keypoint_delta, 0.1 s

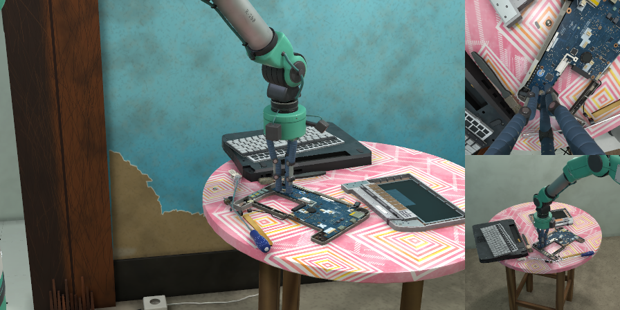R 135 795 1710, 4 100 1, 51 -2 -86, 16. Camera 821, 0 39 92, 100 -1 0

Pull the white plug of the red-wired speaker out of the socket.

R500502500500501500500501500
